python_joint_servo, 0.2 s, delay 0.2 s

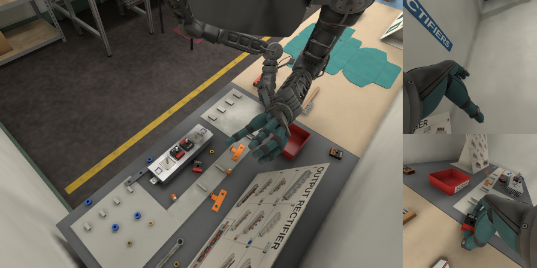R joints -32 0 -89 78 -74 -78 120, -64 174 7, 6 29 -95, 98 -18 0, 24, tips 17 20 107, 16 74 107, 6 44 65, -10 41 57. L joints -25 3 -15 134 35 0 4, 460 93 395, 77 -62 -15, -50 -44 -75, 96, tips 15 12 123, 21 -106 124, 4 -106 125, -13 -107 122. Torso joints 486. Base. Camera 745 87 805, -56 -16 -81, -30 95 3
right.servo_j([-0.553, -0.006, -1.556, 1.354, -1.284, -1.368, 2.103])
right.gripper.move(0.024)
right.move_thumb(0.017, 0.020, 0.107)
right.move_index(0.016, 0.074, 0.107)
right.move_middle(0.006, 0.044, 0.065)
right.move_ring(-0.010, 0.041, 0.057)
left.servo_j([-0.431, 0.053, -0.258, 2.342, 0.616, -0.009, 0.078])
left.gripper.move(0.096)
left.move_thumb(0.015, 0.012, 0.123)
left.move_index(0.021, -0.106, 0.124)
left.move_middle(0.004, -0.106, 0.125)
left.move_ring(-0.013, -0.107, 0.122)
torso.move(0.486)
base.move(0.000, 0.000, 0.000)

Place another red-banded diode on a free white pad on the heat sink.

right.servo_j([-0.455, 0.228, -1.539, 1.722, -1.140, -1.261, 1.806])
right.gripper.move(0.009)
right.move_thumb(0.017, 0.028, 0.105)
right.move_index(0.018, 0.064, 0.104)
right.move_middle(0.006, 0.044, 0.064)
right.move_ring(-0.010, 0.042, 0.056)
